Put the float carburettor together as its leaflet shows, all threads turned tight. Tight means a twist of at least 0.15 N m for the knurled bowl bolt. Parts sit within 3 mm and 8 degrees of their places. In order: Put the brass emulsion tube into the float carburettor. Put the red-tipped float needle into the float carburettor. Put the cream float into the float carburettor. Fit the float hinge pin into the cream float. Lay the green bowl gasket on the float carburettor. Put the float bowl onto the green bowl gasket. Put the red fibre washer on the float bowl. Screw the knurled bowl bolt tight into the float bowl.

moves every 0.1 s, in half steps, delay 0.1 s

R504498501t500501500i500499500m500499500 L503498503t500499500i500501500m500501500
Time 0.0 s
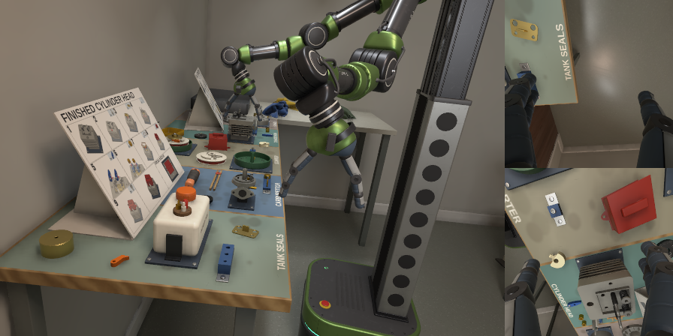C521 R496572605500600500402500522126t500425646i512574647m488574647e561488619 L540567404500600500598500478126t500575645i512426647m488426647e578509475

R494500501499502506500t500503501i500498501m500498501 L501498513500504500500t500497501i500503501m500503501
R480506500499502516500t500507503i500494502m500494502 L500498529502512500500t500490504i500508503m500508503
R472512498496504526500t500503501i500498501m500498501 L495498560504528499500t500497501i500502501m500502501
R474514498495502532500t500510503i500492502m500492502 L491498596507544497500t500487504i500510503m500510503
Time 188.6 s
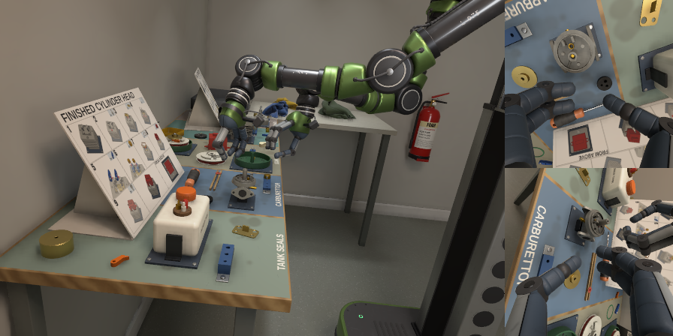C521 R524573495442562448443423471019t500482645i512518646m488517646e630532544 L490574469497600496451495413032t500525629i512476631m488476631e583508461

R492498527561410519500t500502499i500498499m500497499 L477494483499526504500t500505500i500495500m500495500
R495498526557408519500t500501500i500498500m500499500 L478496483497526503500
R495500526550404521500t500504499i500496499m500497499 L478494483497526501500t500506501i500495501m500495501
R495502526544400521500t500501501i500498501m500499501 L478494483497526501500t500503500i500496500m500496500
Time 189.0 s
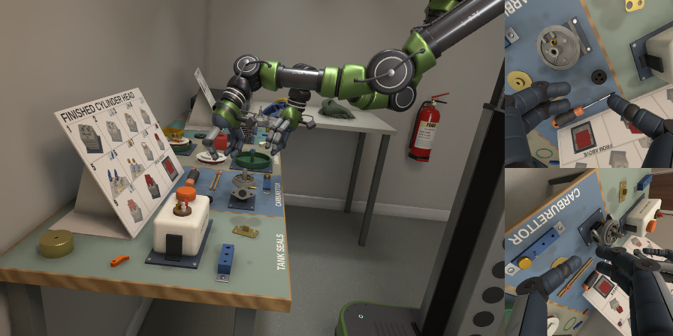C521 R522573499460574446476435428017t500482645i512517646m488516646e623530541 L486574467495600496440494420042t500531630i512471631m488471631e583508459

R495506526537398520500t500504499i500497499m500496499 L477494483497526501500t500505504i500494504m500494504
R495506526532396523500t500501501i500499501m500499501 L477494483499526502500m500496504
R495510526526394522500t500503499i500497499m500497499 L477494483499526502500t500506507i500494507m500495507
R493512523519394522500t500500501i500500501m500500501 L478494483499528502500t500504505i500497505
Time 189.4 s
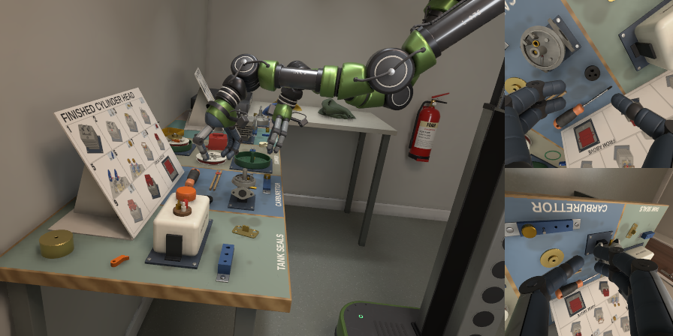C521 R522574502481582446526451417012t500485645i512514646m488514646e620529541 L482573464495600495429493430054t500536633i512464635m488465635e582508458

R493518523513394522500t500502499i500498499m500498499 L478494483497528501500t500505507i500495507m500495507
R494524521507396522500t500499501i500501501m500501501 L478494483497526503500
R494544521503408520500 L478494483497524503500t500503505i500497505m500497505
R495562519500426517500 L480494486499524504500t500502503
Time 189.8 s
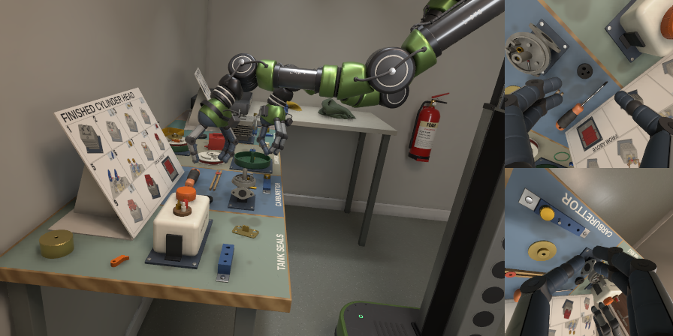C521 R521577506503584446572461442011t500486645i512514646m488514646e617528543 L478573461493600495420492441066t500542641i512458642m488459642e581507456

R496570516498450512500 L483494487499520502500
R498564512 L488496491499516502500
R502544505499488504500 L494496493
R503524503
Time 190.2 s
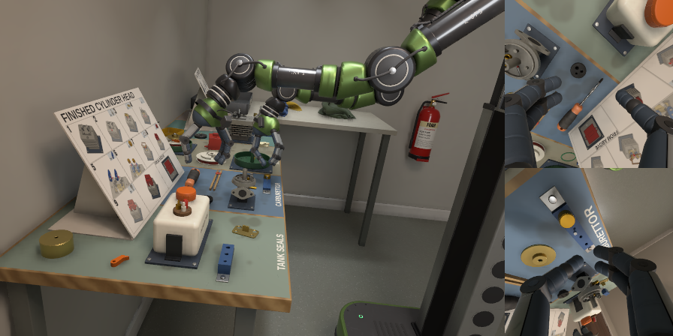C521 R520587508512584448587465464013t500485646i512514647m488514647e614526544 L475572460492600495414490449068t500544643i512458645m488458645e580507454

hold
L502498501500500500500
hold
L502498501
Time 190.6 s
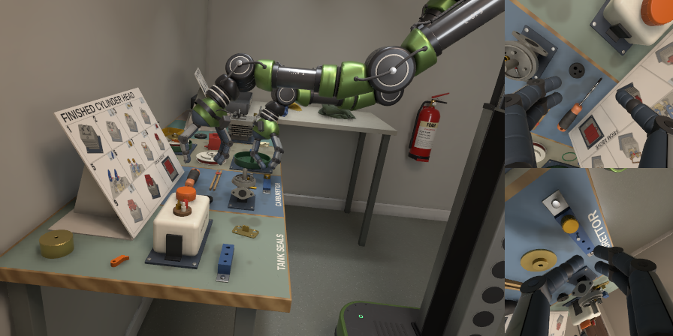C521 R520590508512584448587466465013t500485646i512514647m488514647e614526545 L475572459491600495414490450068t500544643i512458645m488458645e580507454

hold
R503500499
R502504501
R502510501
R501518503
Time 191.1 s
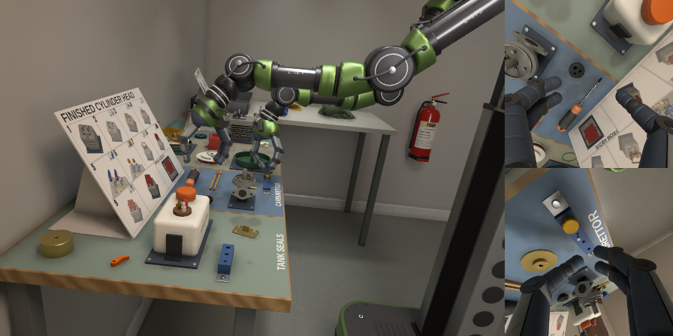C521 R520590508512584448587466465013t500485646i512514647m488514647e614526545 L475572459492600495414490450068t500544643i512458645m488458645e580506454

R501526503502500501500
R501530503
R503530503
R502526501
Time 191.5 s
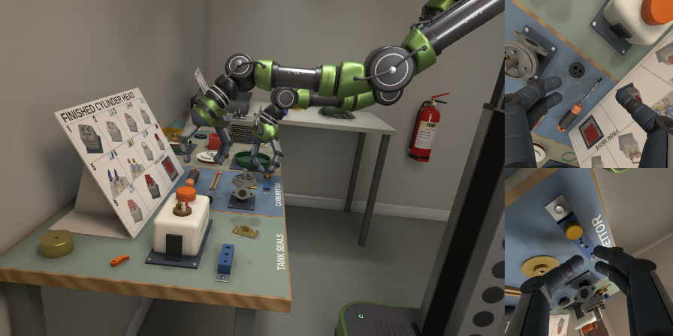C521 R520593508512585448587466465013t500485646i512514647m488514647e613526545 L475572459492600495414490450068t500544643i512458645m488458645e580506454

R502522501
R502516501
R502512501
hold
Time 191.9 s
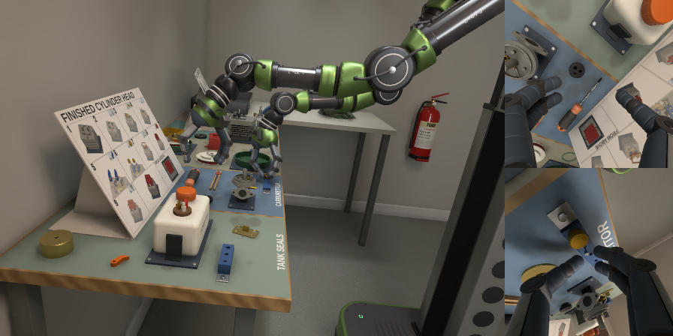C521 R520597509512585448587466465013t500485646i512514647m488514647e613526544 L475572459492600495414490450068t500544643i512458645m488458645e580506454

hold
hold
hold
Rt500505500i500495500m500495500
Ri500494500m500494500
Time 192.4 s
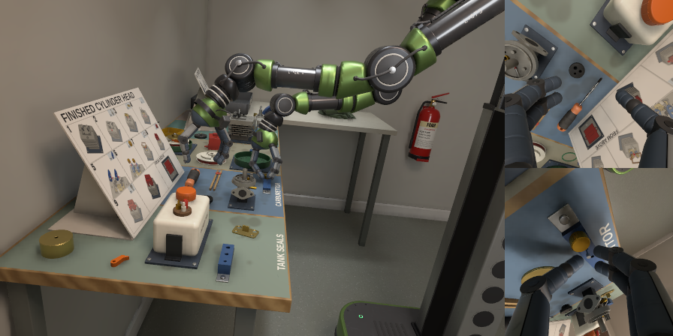C521 R520598509512585448587466465013t500485646i512514647m488514647e612525544 L475572459492600495414490450068t500544643i512458645m488458645e580506454

Rt500505500i500494500m500494500
Rt500506500i500494500m500494500
R504498500t500505500i500494500m500495500
Rt500503499i500497499m500497499
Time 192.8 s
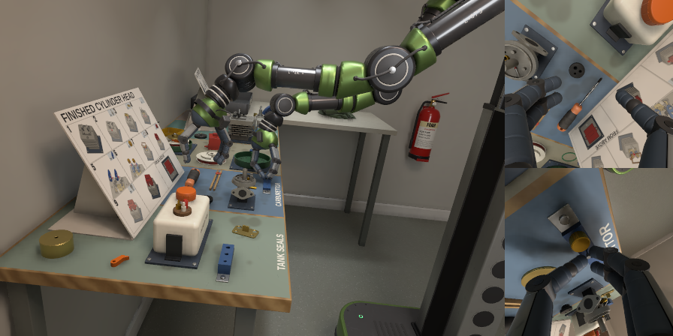C521 R520598509512585448587466465001t500491646i512508647m488508647e612525544 L475572459492600495414490450068t500544643i512458645m488458645e580506454

R505498498i500497498
R505496498
R505490498t500501499
R503486497
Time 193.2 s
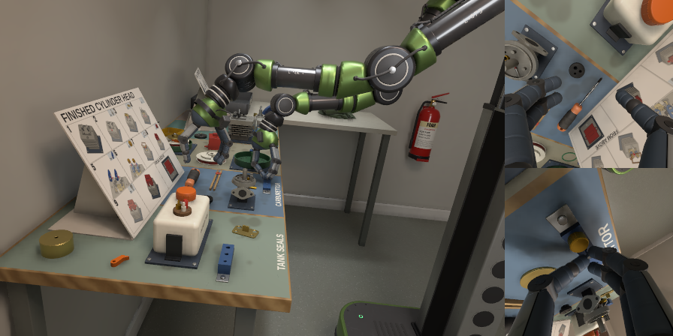C521 R520598508512585449587466465000t500492645i512508647m488505646e613526544 L475572459492600495414490450068t500544643i512458645m488458645e580506454

R503480499
R503478499
R503472499
R503468499
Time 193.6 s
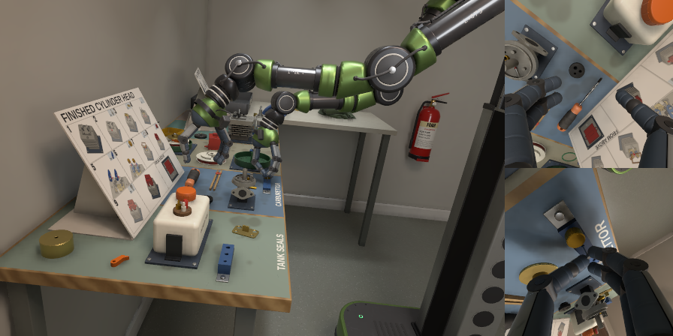C521 R521596508512585449587466465000t500492645i512507647m488505646e614526544 L475572459492600495414490450068t500544643i512458645m488458645e580506454

R502470501
R502476501
R502484501
hold
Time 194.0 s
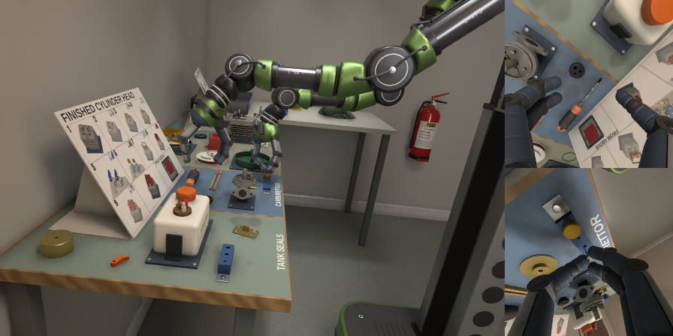C521 R521592508512585449587466465000t500492645i512507647m488505646e614526544 L475572459492600495414490450068t500544643i512458645m488458645e580506454

hold
hold
hold
R504488500 Lt500503502i500497502m500497502
R503476499 Lt500504502i500496502m500495502
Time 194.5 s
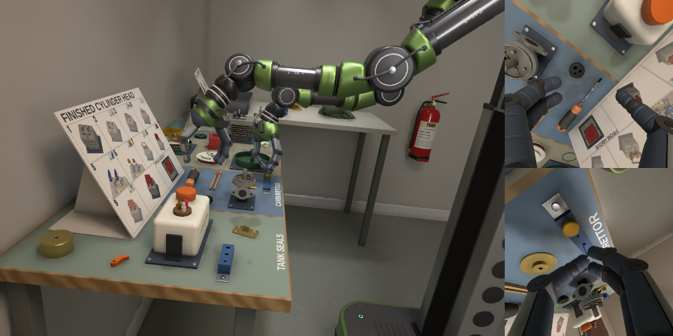C521 R521591508512585449587466465000t500492645i512507647m488505646e614526544 L475572459492600495414490450068t500544643i512458645m488458645e580506454

R501456498 Lt500505502i500495502m500495502
R498438495498500499500 Lt500502501i500498501
R490428486496506499500 Lt500504500i500496500m500496500
R483426477493512497500 Lt500504500i500496500m500496500
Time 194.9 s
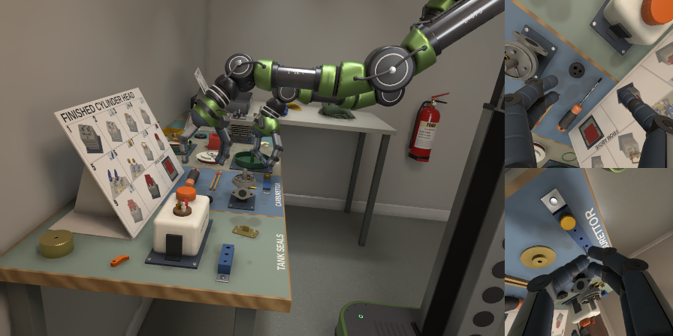C521 R520586508512585448587466465000t500492645i512507647m488505646e615527544 L475572459492600495414490450079t500549645i512453647m488452647e580506454

R473436464485524494500 Lt500506500i500494500m500495500
R464450454479532492500 Lt500503500i500496500
R457466445476538491500 Lt500505500i500495500m500495500
R454480440472542489500 Lt500504500i500496500m500496500
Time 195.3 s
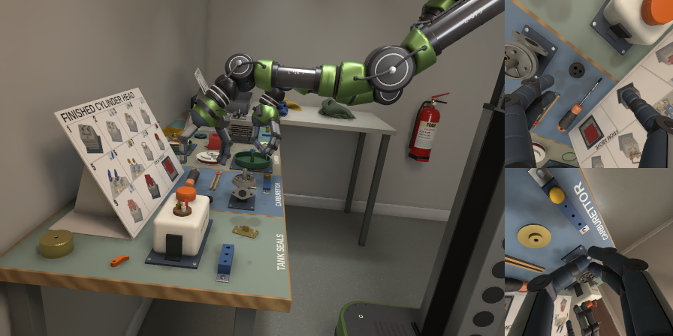C521 R517576503508581442583462459000t500492645i512507647m488505646e612525543 L475572459492600495414490450089t500554645i512447647m488448647e580506454

R453488437470542489500 Lt500506500i500494500m500494500
R451494437469542486500 Li500496500
R451496437467540485500 Lt500505500i500495500m500494500
R453500437468538484500 Lt500504500i500496500
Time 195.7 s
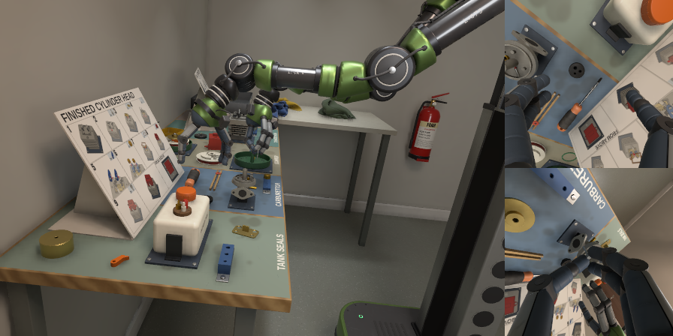C521 R509573493499571430570450448000t500492645i512507647m488505646e607522541 L475572459492600495414490450100t500559645i512442647m488442647e580506454

R458504441471534487500 Lt500505500i500495500m500495500
R464508448476526489500 Lt500504500i500496500m500496500
R477512459484518492500 Lt500505500i500495500m500495500
R487514467 Lt500504500i500495499m500496499
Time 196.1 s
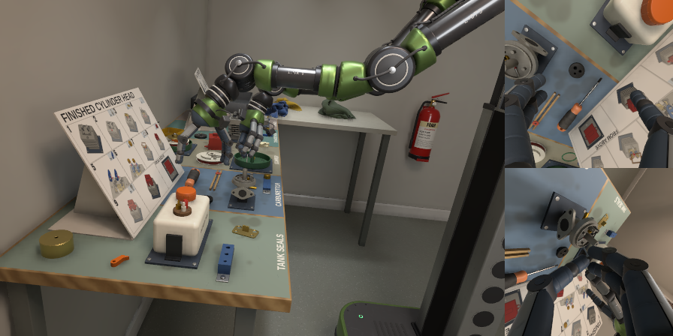C521 R502574485491561421557438446000t500492645i512507647m488505646e601518538 L475572459492600495414490450109t500564645i512437647m488437647e580507454

R495516473 Lt500505500i500495500m500495500
R500514478 Lt500504500i500496500m500496500
R502512484 Li500497500m500497500
R502508490
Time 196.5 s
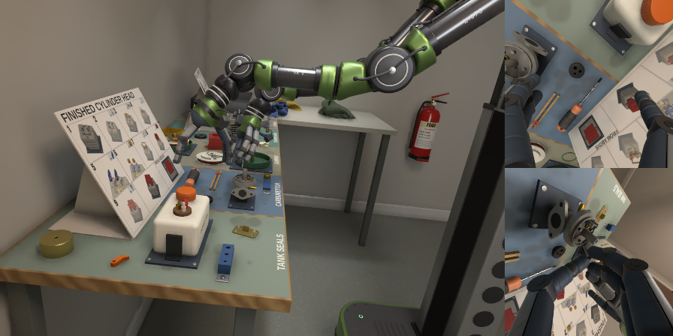C521 R499576479489557418552433446000t500492645i512507647m488505646e597515536 L475572459492600495414490450123t500571645i512430647m488430647e580507454

R502504494
R503502497
hold
hold
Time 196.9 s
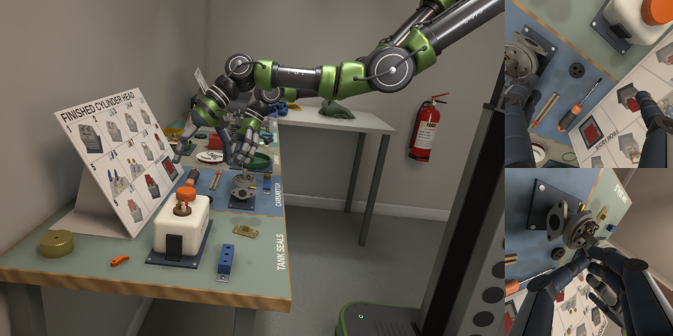C521 R499578478488557419552433446000t500492645i512507647m488505646e597514535 L475572459492600495414490450125t500572645i512429647m488430647e580507454

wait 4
R503496503
hold
hold
R504498501
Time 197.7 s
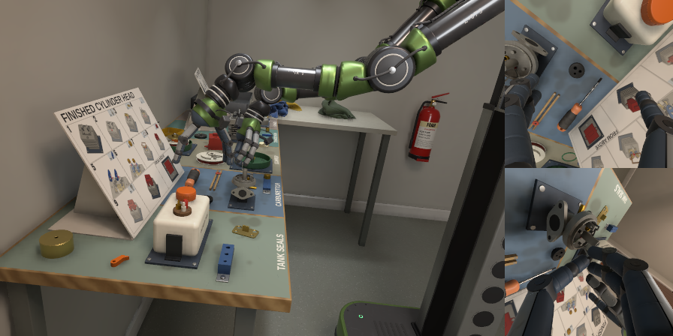C521 R499578478488557419552433446000t500492645i512507647m488505646e597514535 L475572459492600495414490450125t500572645i512429647m488430647e580507454

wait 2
R501500498
R499502497
R498504495
R496508492
R496510492
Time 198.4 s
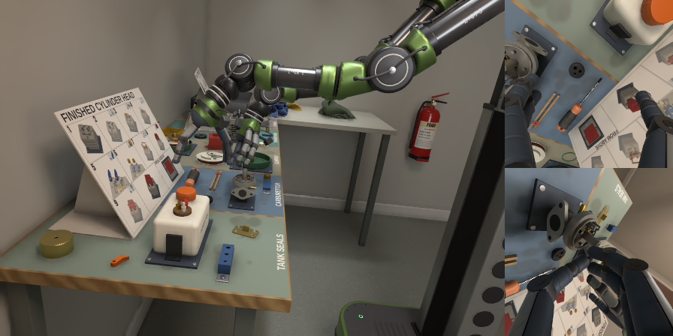C521 R499578477488557419552433446000t500492645i512507647m488505646e596514535 L475572459492600495414490450125t500572645i512429647m488430647e580507454

R496512492
R498512495
R499510497
R503510499
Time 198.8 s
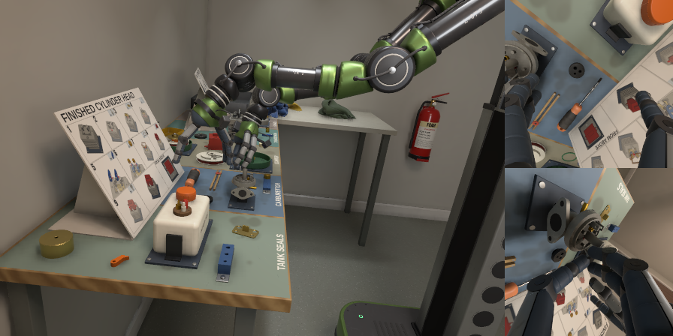C521 R498580476488557418552433446000t500492645i512507647m488505646e594512534 L475572459492600495414490450125t500572645i512429647m488430647e580507454

R502508501
R504506501
R506502502
hold
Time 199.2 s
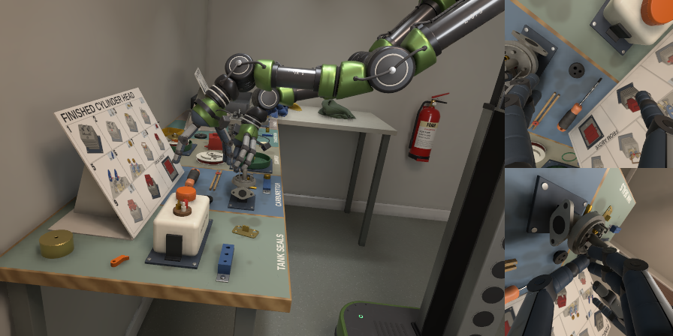C521 R498582476488557418552433446000t500492645i512507647m488505646e593511534 L475572459492600495414490450125t500572645i512429647m488430647e580507454

R507498503
R507498505
R509498505
hold
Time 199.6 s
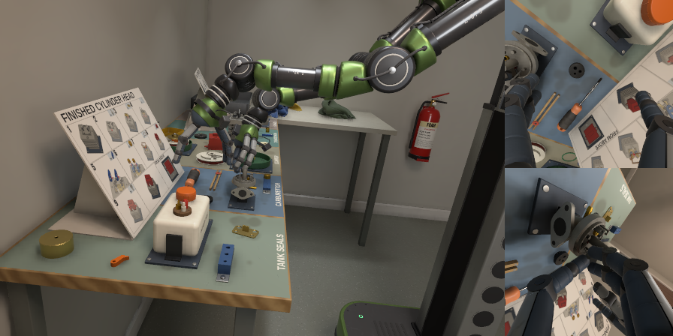C521 R498582476488557419552433446000t500492645i512507647m488505646e594511534 L475572459492600495414490450125t500572645i512429647m488430647e580507454

R507498503
hold
hold
hold
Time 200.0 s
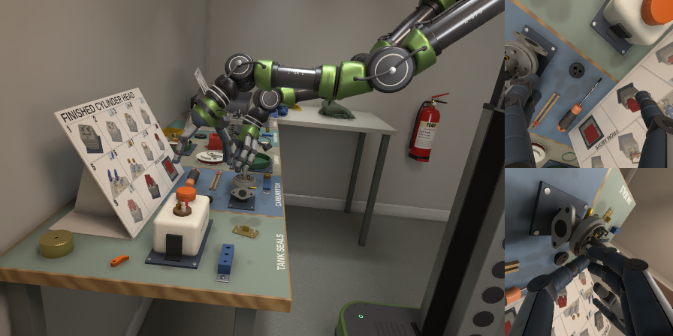C521 R499582476488557419552433446000t500492645i512507647m488505646e594512534 L475572459492600495414490450125t500572645i512429647m488430647e580507454

hold
R504496501
R506496502
R507496503
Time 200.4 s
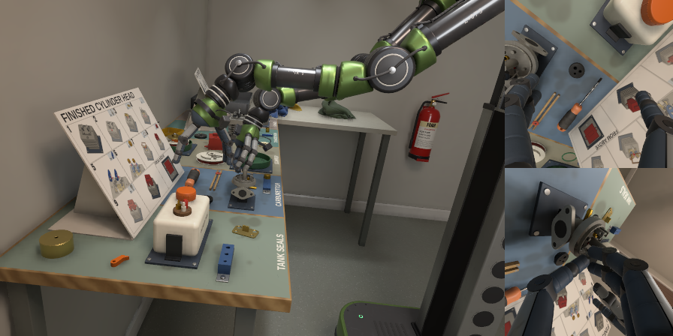C521 R499582476488557419552433446000t500492645i512507647m488505646e594512534 L475572459492600495414490450125t500572645i512429647m488430647e580507454

R507496503
R506494502
R506492502
hold
